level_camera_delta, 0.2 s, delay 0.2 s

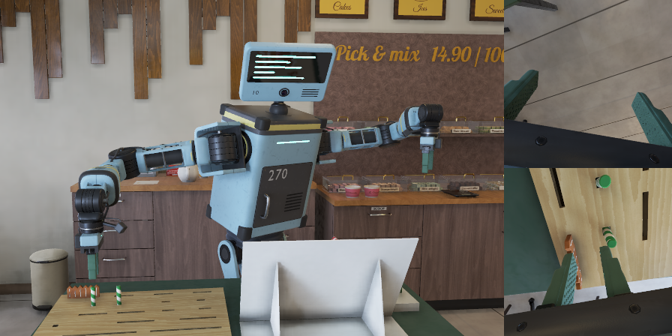R -451 458 1301, 0 100 0, 18 0 -98, 28. L 668 216 1782, -1 100 0, 48 1 88, 110. Base. Camera 1367, 0 12 99, 100 0 0

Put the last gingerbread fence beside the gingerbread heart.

R460520524500505500500 L500500500 B500500500
